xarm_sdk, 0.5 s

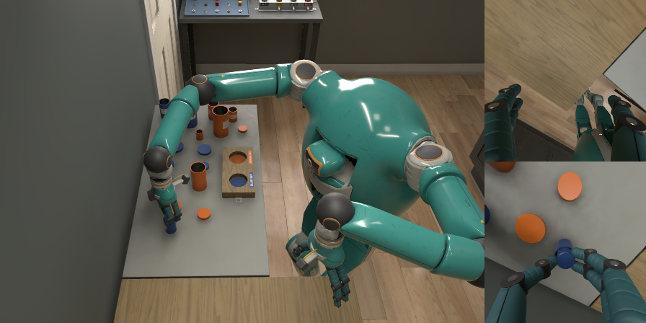R 568 -212 74, -1 2 -100, -1 100 2, 18, tips 0 -19 145, 12 17 146, -12 16 146. L 420 255 228, 0 0 -100, 0 -100 0, 126, tips 0 75 145, 12 -74 147, -12 -74 147. Base. Camera 877 561 1119, -42 -56 -71, -81 59 1
right.set_servo_cartesian([568.3, -212.2, 74.2, 178.9, -0.6, -179.5])
right.set_gripper_position(124)
right.move_thumb(0.0, -19.2, 144.9)
right.move_index(11.5, 16.7, 146.4)
right.move_middle(-11.5, 16.0, 146.2)
left.set_servo_cartesian([419.7, 254.6, 228.2, -179.9, 0.0, 0.0])
left.set_gripper_position(850)
left.move_thumb(0.0, 75.1, 145.4)
left.move_index(11.5, -74.1, 146.5)
left.move_middle(-11.5, -74.1, 146.5)
base.move(0.0, 0.0, 0.0)

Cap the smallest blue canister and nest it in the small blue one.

right.set_servo_cartesian([568.4, -212.0, 69.5, 178.9, -0.6, -179.5])
right.set_gripper_position(22)
right.move_thumb(0.0, -5.5, 139.8)
right.move_index(11.5, 5.2, 142.3)
right.move_middle(-11.5, 5.5, 142.3)
base.move(0.0, -0.1, 0.0)
